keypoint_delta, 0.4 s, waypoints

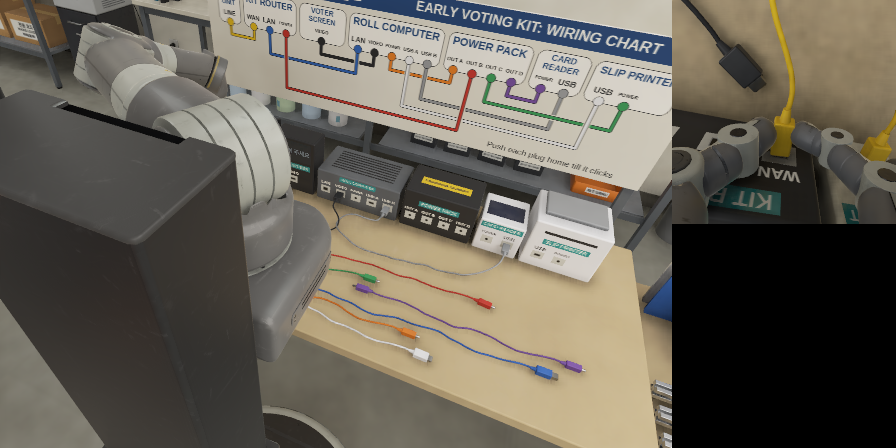R -274 722 1080, 4 99 9, -97 2 25, 9, tips 0 -18 175, 30 94 176, 0 15 177, -30 95 176. Base. Camera 775, 4 66 75, 100 -6 0

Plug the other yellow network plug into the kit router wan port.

R500502510492500501510500497t500522490i500500500m500468483r500500499 B500500500
